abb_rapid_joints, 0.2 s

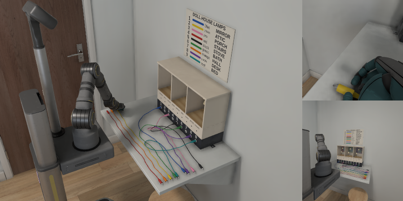R joints -59 45 -12 116 3 -24 64, 384 366 2, -8 56 -83, 100 0 -10, 8, tips 15 25 91, 15 54 92, 6 36 62. Torso joints 557. Base. Camera -234 -1272 1189, 40 74 -54, 88 -47 0
MoveAbsJ [-58.5,45.0,-12.0,116.3,2.7,-23.9,63.6], vmax, fine, tool0;
g_MoveTo 8.1;
Set_thumb [14.6,24.5,90.7];
Set_index [14.8,54.4,91.9];
Set_middle [5.5,36.1,61.7];
Set_torso [557.2];
Set_base [0.0,0.0,0.0];

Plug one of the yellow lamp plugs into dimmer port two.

MoveAbsJ [-63.7,47.9,-16.0,116.5,8.4,-29.3,60.4], vmax, fine, tool0;
g_MoveTo 8.2;
Set_thumb [14.5,24.6,90.7];
Set_index [14.8,54.3,91.9];
Set_middle [5.5,36.1,61.8];
Set_base [0.0,0.2,0.0];
